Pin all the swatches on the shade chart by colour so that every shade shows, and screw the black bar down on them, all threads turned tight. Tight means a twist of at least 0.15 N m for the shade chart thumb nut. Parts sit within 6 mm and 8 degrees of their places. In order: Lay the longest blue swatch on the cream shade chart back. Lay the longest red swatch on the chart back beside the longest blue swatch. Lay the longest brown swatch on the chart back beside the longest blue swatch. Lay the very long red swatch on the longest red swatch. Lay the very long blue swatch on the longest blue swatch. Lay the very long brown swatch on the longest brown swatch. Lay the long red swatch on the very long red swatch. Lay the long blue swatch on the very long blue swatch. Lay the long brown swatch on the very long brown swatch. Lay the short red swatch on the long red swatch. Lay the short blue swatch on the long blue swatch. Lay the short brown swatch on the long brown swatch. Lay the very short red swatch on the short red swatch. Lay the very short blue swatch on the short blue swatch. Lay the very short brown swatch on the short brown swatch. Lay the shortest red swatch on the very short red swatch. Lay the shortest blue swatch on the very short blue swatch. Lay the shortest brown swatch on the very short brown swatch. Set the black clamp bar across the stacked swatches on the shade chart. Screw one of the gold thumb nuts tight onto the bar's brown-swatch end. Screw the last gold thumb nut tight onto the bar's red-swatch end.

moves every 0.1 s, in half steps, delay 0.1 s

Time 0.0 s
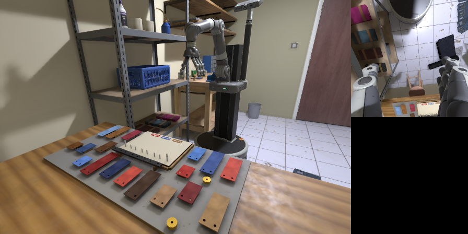C520 R529534563500600500574500432152t500408676i530590678m500590678r470590678e590451640

hold
Ri500503499r500503499
Ri500513494r500513494
Ri500520490r500520490
Ri500528483r500528483
Ri500522485r500522485
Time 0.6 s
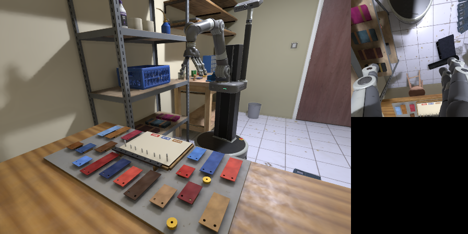C520 R529534563500600500574500432152t500408676i530606671m500590678r470606671e590451640

Ri500512491r500512491
Ri500506495r500506495
Ri500503497r500503497
Rt500501500m500499500
R506500507t500509500m500491500
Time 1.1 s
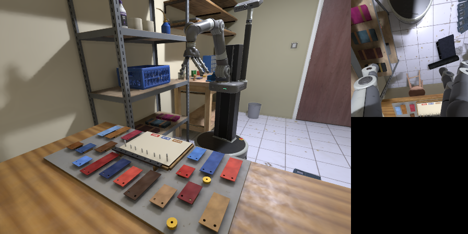C520 R529534563500600500574500432152t500407676i530623659m500590678r470623659e590451640

R516500518t500512500m500488500
R531498534t500511499m500489499
R546498549t500509499m500490499
R555500558t500508500m500489500
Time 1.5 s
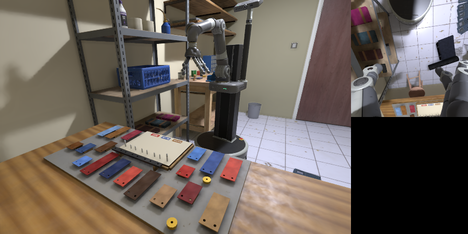C520 R533534567500600500574500432136t500418676i530621660m500578678r470621660e593449643

R556500560t500507500m500488500
R550500555t500507500m500488500
R539498544t500507500m500488500
R530500531t500507500m500488500
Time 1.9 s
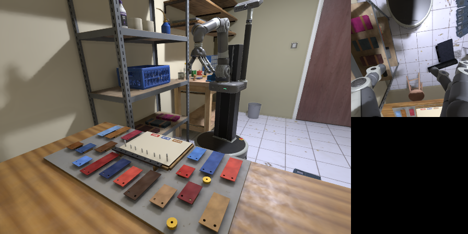C520 R544534580500600499574500432114t500427676i530621660m500564678r470621660e606446655

R520500520t500508499m500488500
R510500511t500509500m500488500
Rt500509500m500488500
Rt500510500m500488500
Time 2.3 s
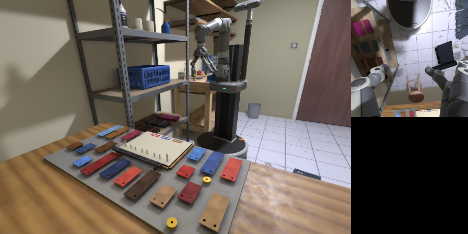C520 R549534585500600500574500432091t500435676i530621660m500550678r470621660e611445660

R500500500t500510500m500488500
Rt500510500m500488500
Rt500509500m500489500
Rt500511500m500495500 B500500501
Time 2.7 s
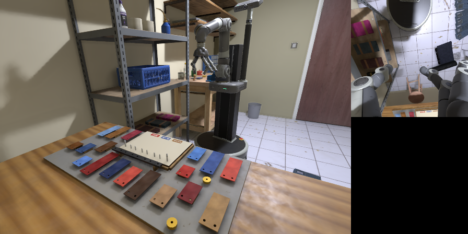C520 R549534585500600500574500432066t500446676i530621660m500536678r470621660e610445659

Rt500512500m500496500 B502500510
Rt500512500 B506500526
R501500498t500512500 B510500543
Rt500504500m500499500 B512501555
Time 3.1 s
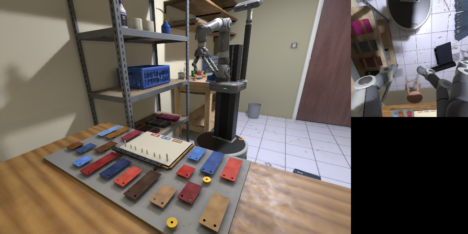C520 R551534582500600500576500435048t500458676i530621660m500529678r470621660e610445658

R503500499t500507498i500502498m500487497r500502498 B513501562
Rt500504500i500504497m500499500r500504497 B514501562
Rt500505500 B513501556
Rt500501500m500503501 B510500546
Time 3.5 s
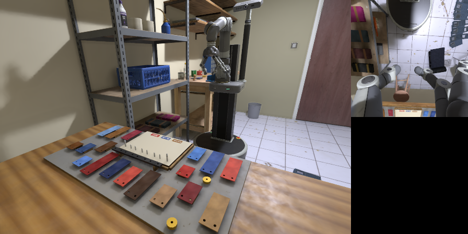C520 R566534565500600500586500449033t500466675i530621660m500522677r470621660e610445652

Rt500503500m500503501 B506500530
R499500502 B503500513
R497500501m500502500 B506500501
R497500501 B515500496
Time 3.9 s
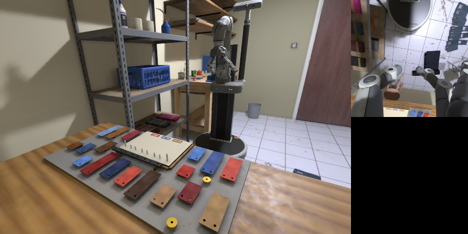C520 R576534558500600500591500458035t500469676i530625657m500527678r470625657e611445648

B527500495
B538500494
B547500493
B554500492
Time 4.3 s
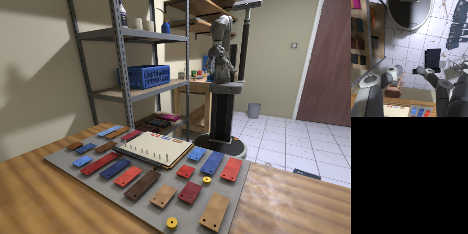C520 R570534549500600500590500457035t500470676i530625657m500528678r470625657e606445638

B560500491
B564499490
B565499490
B565499492
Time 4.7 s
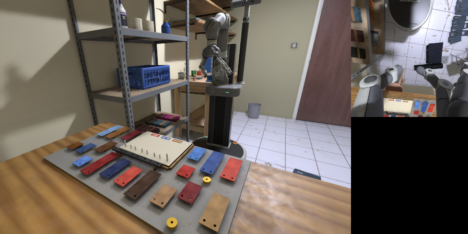C520 R555534527500600500589500455035t500470676i530625657m500528678r470625657e594445615

B562500493
B558500493
B552500492
B545500492
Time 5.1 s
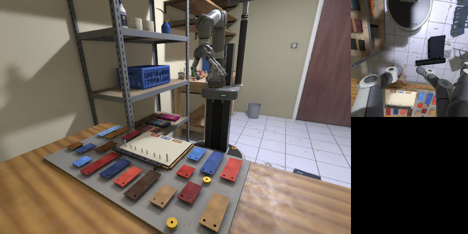C520 R540534503500600500588500453035t500470676i530625657m500528678r470625657e581445591

B535500494
B525500496
B514500498
B506500499
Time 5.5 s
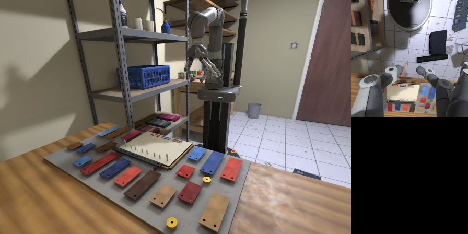C520 R530534490500600500587500451035t500470676i530625657m500528678r470625657e573445577

B509500500
B519500499
B532500498
B542500496
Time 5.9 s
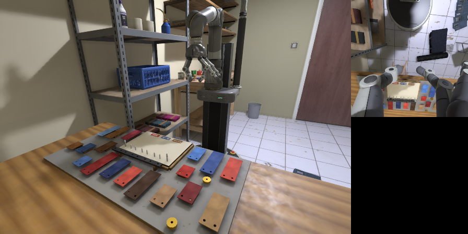C520 R528534486500600500587500451035t500470676i530625657m500528678r470625657e570445573

B550500495
B556499494
B561499493
B565499495
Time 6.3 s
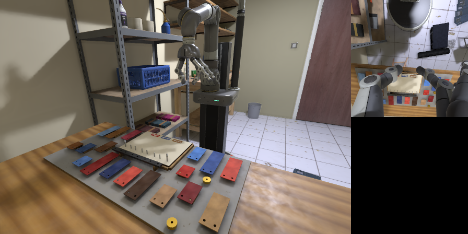C520 R516534468500600500586500449035t500470676i530625657m500528678r470625657e559445554

B566500495
B564500495
B561499494
B557499494
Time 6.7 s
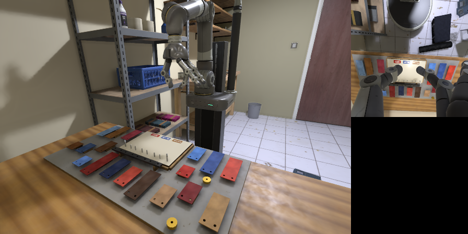C520 R499534444500600500585500448035t500470676i530625657m500528678r470625657e544445530

B550500497
B541500498
B531500497
B520500497
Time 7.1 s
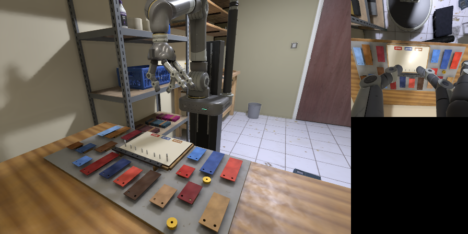C520 R486534426500600500585500447035t500470676i530625657m500528678r470625657e532445511

B509500499
hold
hold
hold
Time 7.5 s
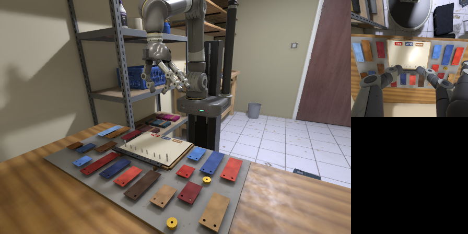C520 R483534422500600500584500446035t500470676i530625657m500528678r470625657e529445506

hold
R514508489
R530518476
R550532461
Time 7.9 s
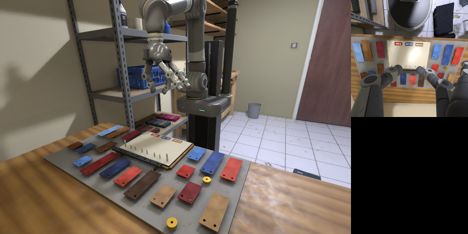C520 R484535421500600500584500446035t500470676i530625657m500528678r470625657e529445506

R564544450
R573550445
R577552442
R577554442
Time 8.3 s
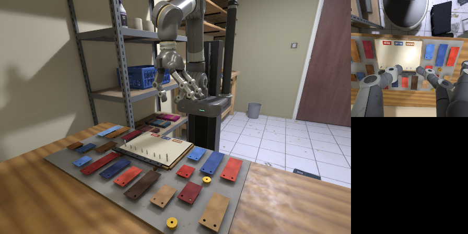C520 R497544411500600501584500446035t500470676i530625657m500528678r470625657e527446500

R574554443498498499500
R572556443
R571560444
R570566446
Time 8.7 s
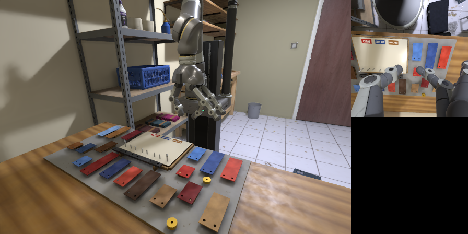C520 R513556399500600501585501447035t500470676i530625657m500528678r470625657e524448488

R567568449
R561572453
R555576457
R542572466
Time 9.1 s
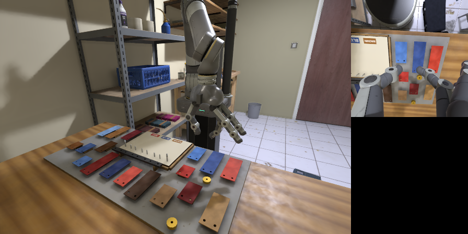C520 R528571388500600501585501447035t500470676i530625657m500528678r470625657e522454473

R525562478
R511546490
R503530497
R500514500
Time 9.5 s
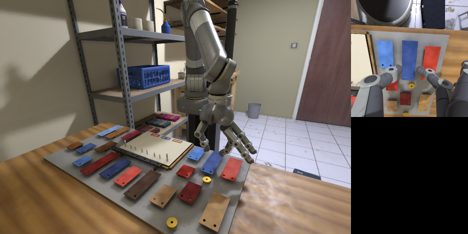C520 R535585382500600501585500447035t500470676i530625657m500528678r470625657e522459462

R500504500
hold
hold
hold
R498514499
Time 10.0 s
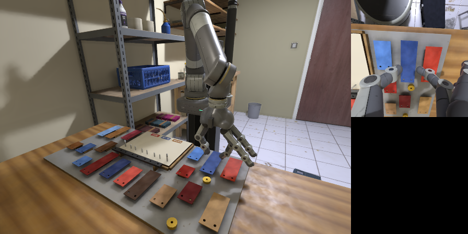C520 R535587382500600500585500447035t500470676i530625657m500528678r470625657e522460461

R498528499
R500526500
R500516500t500504500m500496500
R500510500t500505500m500495500
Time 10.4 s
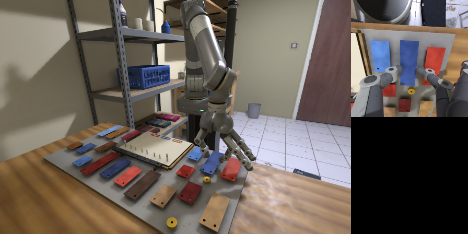C520 R535591382500600500585500447035t500470676i530625657m500528678r470625657e522461459

R500508500
Rt500505500m500495500
Rt500505500m500495500
R500500500m500495500
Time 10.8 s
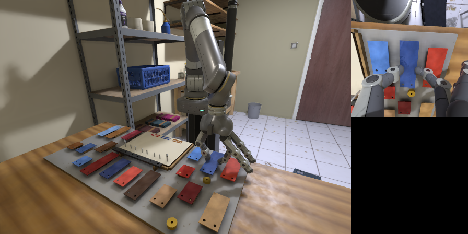C520 R535593382500600500585500447025t500475676i530625657m500523678r470625657e521462458

Rt500501500m500498500
R500496500i500498502m500498499r500498502
R499490502i500497503r500497503
R497474501
